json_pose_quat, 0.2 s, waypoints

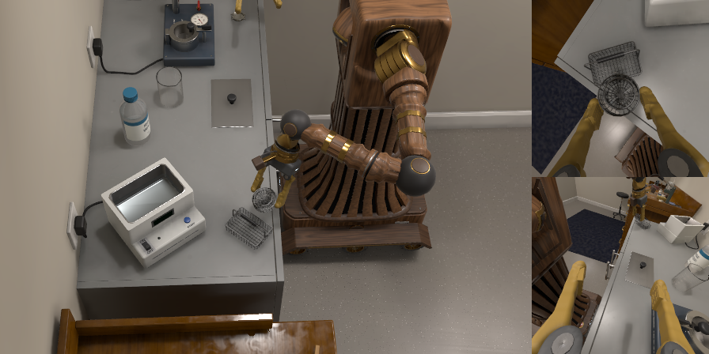R 379 -66 175, -13 89 -44, 99 13 -3, 100. L 379 496 78, 29 34 -89, 76 -65 0, 58. Camera 495 1455 1615, -6 -55 -83, -100 6 4
{"right": {"position": [0.379, -0.066, 0.175], "rotation": [0.407, -0.565, -0.632, -0.340], "gripper": 0.100}, "left": {"position": [0.379, 0.496, 0.078], "rotation": [0.098, -0.884, -0.406, -0.208], "gripper": 0.058}}

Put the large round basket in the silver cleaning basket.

{"right": {"position": [0.378, -0.066, 0.174]}, "left": {"position": [0.382, 0.502, 0.074], "rotation": [0.098, -0.885, -0.404, -0.210], "gripper": 0.055}}
